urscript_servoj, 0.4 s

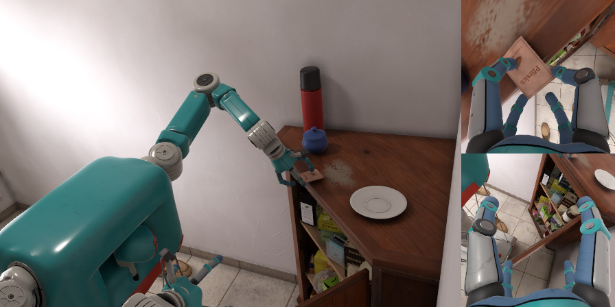R joints 56 43 -23 119 105 -78 97, 369 -61 504, -12 81 -57, 91 -13 -38, 126, tips 0 -73 123, 72 0 123, 0 72 123, -72 0 123. L joints 70 114 -73 133 -107 70 -4, 370 507 400, 35 32 -88, 67 -75 0, 52, tips 0 34 124, 47 0 126, 0 -32 123, -25 0 122. Torso joints 385. Camera 792 -509 1153, -47 73 -50, 87 46 -16
servoj([0.9809, 0.7519, -0.4050, 2.0708, 1.8348, -1.3535, 1.6854]) # right
rq_move(0) # right
set_thumb([0.000, -0.073, 0.123]) # right
set_index([0.072, 0.000, 0.123]) # right
set_middle([0.000, 0.072, 0.123]) # right
set_ring([-0.072, 0.000, 0.123]) # right
servoj([1.2210, 1.9901, -1.2745, 2.3196, -1.8718, 1.2142, -0.0723]) # left
rq_move(150) # left
set_thumb([0.000, 0.034, 0.124]) # left
set_index([0.047, 0.000, 0.126]) # left
set_middle([0.000, -0.032, 0.123]) # left
set_ring([-0.025, 0.000, 0.122]) # left
set_torso([0.385])

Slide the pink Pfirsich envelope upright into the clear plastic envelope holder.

servoj([1.2986, 1.9058, -1.1679, 2.3814, -1.7247, 1.4500, -0.3340]) # left
rq_move(179) # left
set_thumb([0.000, 0.029, 0.123]) # left
set_index([0.076, 0.000, 0.119]) # left
set_middle([0.000, -0.025, 0.122]) # left
